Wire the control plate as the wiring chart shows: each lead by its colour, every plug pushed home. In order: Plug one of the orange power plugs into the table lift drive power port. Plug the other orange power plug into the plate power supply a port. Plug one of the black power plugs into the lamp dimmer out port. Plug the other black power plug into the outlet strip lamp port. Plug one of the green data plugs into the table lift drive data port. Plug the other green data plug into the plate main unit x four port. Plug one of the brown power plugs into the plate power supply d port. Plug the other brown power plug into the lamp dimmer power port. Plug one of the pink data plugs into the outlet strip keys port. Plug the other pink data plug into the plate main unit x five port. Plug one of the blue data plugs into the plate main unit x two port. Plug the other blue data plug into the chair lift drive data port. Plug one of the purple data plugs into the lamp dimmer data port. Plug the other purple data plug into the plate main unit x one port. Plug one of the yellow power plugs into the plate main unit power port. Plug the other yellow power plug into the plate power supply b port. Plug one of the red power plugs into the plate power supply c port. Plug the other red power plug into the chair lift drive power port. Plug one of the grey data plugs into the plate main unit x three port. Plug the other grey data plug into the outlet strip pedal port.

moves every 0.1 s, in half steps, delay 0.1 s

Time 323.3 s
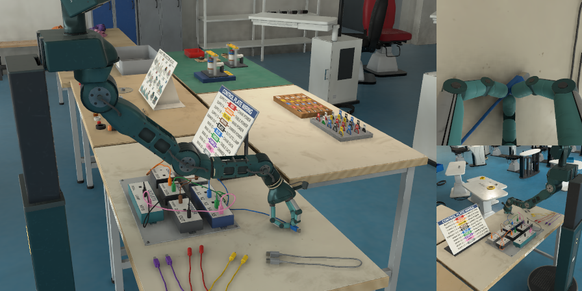C522 R568732633533583455455472415008t500488635i511506634m489506636e478667629

R500486498
R500470498i499500501
R500460500t500503498i498499500m504497497
R498460500i496498498
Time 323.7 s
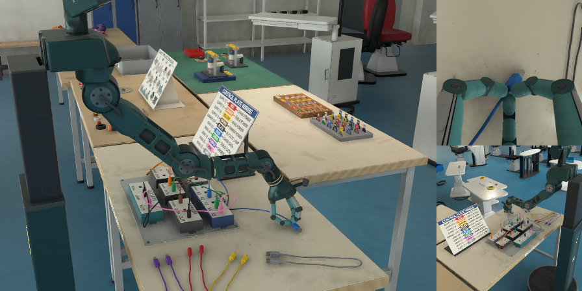C522 R568728633533583455455472415007t500488635i510506635m491505635e477669629

R500474500t500503499i497498498
R500490500i496498497m505497497
Rt500504498i496497497m506497496
Rt500504498
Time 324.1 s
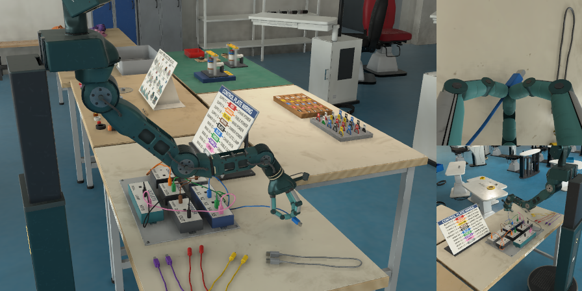C522 R568723633533583455455472415003t500489635i507504633m491505635e477669629

Rt500502499i500500501m503498498
R500490500t500503499m504498498e500490500
R500474500t500502499e500474500
R500458500t500503498i499499500m505497497e500460500
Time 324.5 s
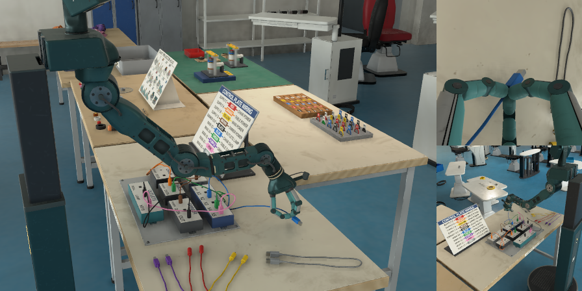C522 R568722633532583455455472415003t500489636i507504633m491505636e477668629

R500448500t500504498i498499499m506496496e500456500
R500448500i497498499e500458500
R500454500t500505498e500460500
R500462500t500504498i499499500m506497497e500460500
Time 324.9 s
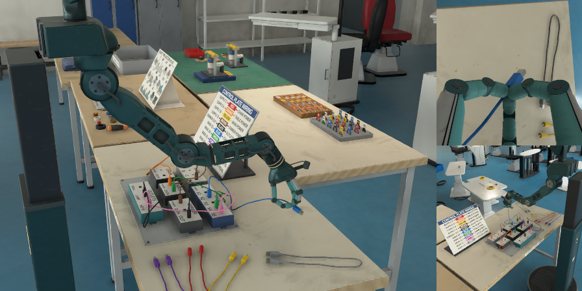C522 R568712633533583455455472415002t500489636i506503634m491505636e477660629

R500468500e500460500
R500482500e500466500
hold
R500500500
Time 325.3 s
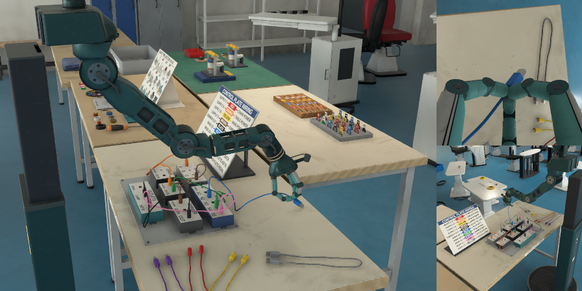C522 R567706633532583455455472415002t500490636i506503634m491505637e477652629

hold
hold
R494498513486476502500
R487500524472450506500
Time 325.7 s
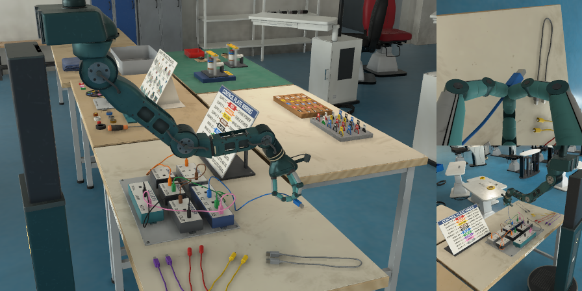C522 R568706633533583455456471415002t500490636i506503634m491505637e477651629

R480504535465434510500
R480506537465430510500t500505497i498499499
R479506541465428510500i497498498m507496495
R479508541465426510500t500506496i496498497m508495494
